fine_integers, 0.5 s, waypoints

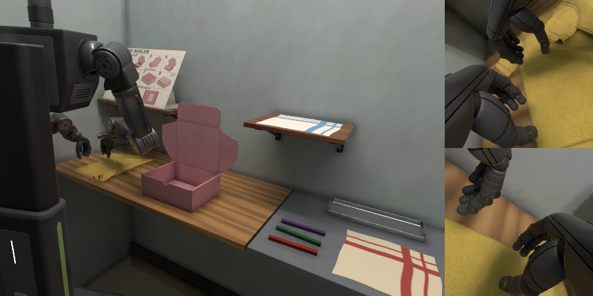R 448 46 55, 4 6 -100, 63 78 7, 36, tips 12 15 105, 17 64 105, 3 64 105, -11 64 103, -23 65 92. L 366 112 66, 0 0 -100, -99 15 0, 30, tips 13 -18 104, 18 -61 105, 3 -61 105, -11 -61 102, -23 -62 92. Base. Camera -792 -672 528, 95 11 -29, 14 -99 7
44758,4551,5530,10430,29435,1021,3629,1241,1483,10479,1740,6379,10529,343,6366,10506,-1096,6392,10252,-2315,6543,9166,36611,11211,6574,20485,-23818,-51,3008,1267,-1803,10438,1755,-6060,10540,322,-6084,10530,-1059,-6103,10234,-2306,-6233,9153,0,0,0

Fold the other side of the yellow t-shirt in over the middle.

54759,9605,2436,7133,30513,492,3611,1253,1459,10480,1737,6384,10527,347,6368,10540,-1093,6397,10248,-2309,6560,9165,36630,11223,6560,20480,-23817,-45,3032,1278,-1791,10438,1753,-6097,10538,324,-6090,10526,-1057,-6108,10231,-2301,-6250,9153,8,16,1
